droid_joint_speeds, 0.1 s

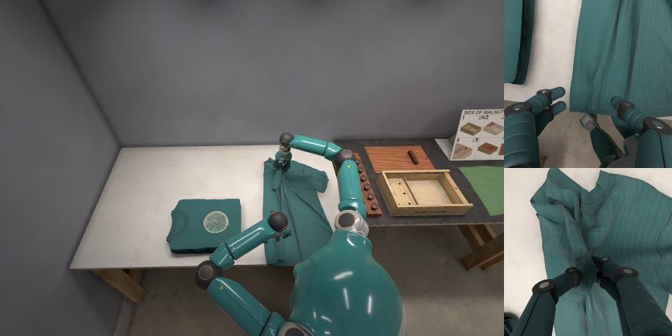R joints 82 90 -61 77 -82 84 -28, 528 -507 76, 3 2 -100, -81 -59 -3, 0, tips 0 -8 145, 12 6 147, -12 7 147. L joints 113 26 -65 117 -94 91 -24, 327 -104 135, 10 -18 -98, -75 -66 5, 66, tips 0 43 146, 12 -41 147, -12 -40 146. Torso joints 405. Base. Camera 117 369 1201, 37 -53 -76, -82 -57 -1

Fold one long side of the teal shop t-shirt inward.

[-0.06, 0.06, 0.00, 0.05, 0.03, -0.05, -0.02, 1.00, 0.000, 0.000, 0.000, 0.000, 0.000, 0.000, 0.000, 0.000, 0.000, 0.00, 0.00, 0.00, 0.00, 0.00, 0.00, 0.00, 0.48, 0.000, 0.000, 0.000, 0.000, 0.000, 0.000, 0.000, 0.000, 0.000, 0.000, 0.000, 0.000, 0.00]
